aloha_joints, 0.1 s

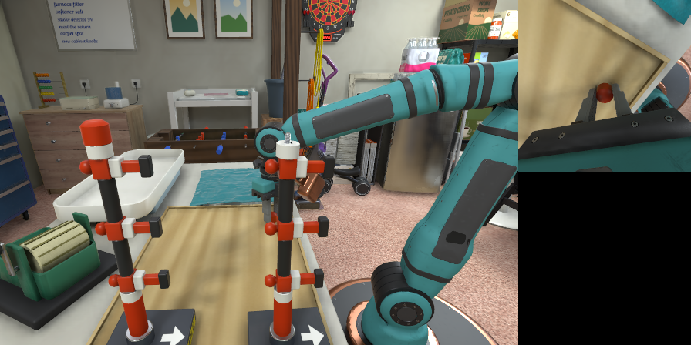R joints 25 -20 130 0 70 -145, 398 -156 26, 0 0 -100, -87 -50 0, 28. Camera 572 512 417, -19 -92 -35, -98 20 -1
[0.434, -0.350, 2.267, 0.002, 1.224, -2.529, 0.25]

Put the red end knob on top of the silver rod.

[0.423, -0.354, 2.259, 0.001, 1.238, -2.535, 0.18]
